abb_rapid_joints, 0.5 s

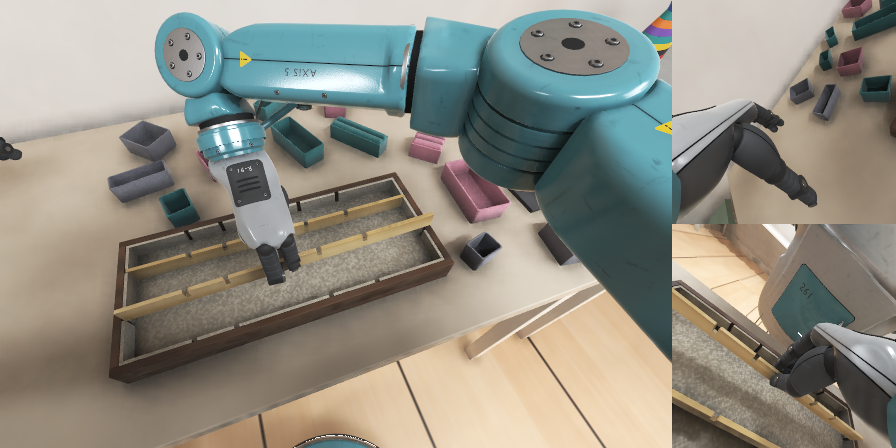R joints 109 -13 -96 62 -47 108 65, 388 61 64, -6 -8 -100, -96 -27 8, 0, tips 16 37 124, 22 51 126, 4 53 125. L joints 15 71 29 125 72 -91 24, 456 427 126, 0 0 -100, -100 0 0, 96, tips 15 12 123, 21 -106 124, 4 -106 125. Torso joints 172. Base. Head 0 54. Camera 203 0 394, 59 0 -81, 0 -100 0
T_ROB_R: MoveAbsJ [109.3,-13.4,-96.3,62.5,-47.4,108.4,65.0], vmax, fine, tool0;
T_ROB_R: g_MoveTo 0.0;
T_ROB_R: Set_thumb [15.8,37.5,124.0];
T_ROB_R: Set_index [22.2,51.5,125.5];
T_ROB_R: Set_middle [4.1,52.8,124.9];
T_ROB_L: MoveAbsJ [15.2,70.8,29.1,124.6,72.4,-91.2,23.8], vmax, fine, tool0;
T_ROB_L: g_MoveTo 96.0;
T_ROB_L: Set_thumb [15.2,12.0,123.1];
T_ROB_L: Set_index [21.2,-105.7,124.2];
T_ROB_L: Set_middle [4.1,-106.2,125.3];
Set_torso [172.2];
Set_base [0.0,0.0,0.0];
Set_head [0.0,53.9];

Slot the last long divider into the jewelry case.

T_ROB_R: MoveAbsJ [107.8,-12.5,-96.1,63.3,-48.4,107.2,61.9], vmax, fine, tool0;
T_ROB_R: Set_thumb [18.5,55.7,116.9];
T_ROB_R: Set_index [20.3,39.3,119.3];
T_ROB_R: Set_middle [4.5,46.2,121.7];
Set_base [0.0,-0.1,0.0];
